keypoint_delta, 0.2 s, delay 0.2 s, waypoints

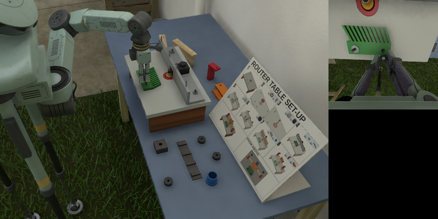R -84 844 1031, 0 100 0, 33 0 -94, 20. Base. Camera 1030, 0 71 70, 100 -1 0

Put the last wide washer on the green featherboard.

R500503501500501497497501505 B501501500
